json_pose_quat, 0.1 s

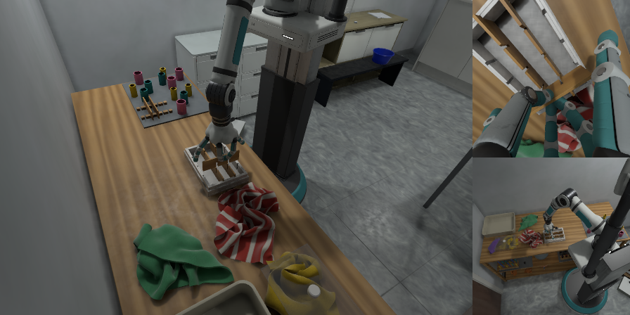R 567 217 109, -3 2 -100, 28 96 1, 1, tips 0 -7 146, 98 -32 141, 6 7 147, -6 8 146, -89 -29 145. Base. Camera 1054 738 769, -54 -50 -68, -71 70 5
{"arm": {"position": [0.567, 0.217, 0.109], "rotation": [0.015, -0.141, -0.990, -0.008], "gripper": 0.001, "thumb": [0.000, -0.007, 0.146], "index": [0.098, -0.032, 0.141], "middle": [0.006, 0.007, 0.147], "ring": [-0.006, 0.008, 0.146], "little": [-0.089, -0.029, 0.145]}, "base": [0.000, 0.000, 0.000]}

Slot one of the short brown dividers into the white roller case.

{"arm": {"position": [0.570, 0.217, 0.105], "rotation": [0.047, -0.136, -0.989, -0.015], "gripper": 0.008, "thumb": [0.000, 0.014, 0.130], "index": [0.100, -0.032, 0.140], "middle": [-0.006, -0.009, 0.133], "ring": [0.007, -0.008, 0.132]}}
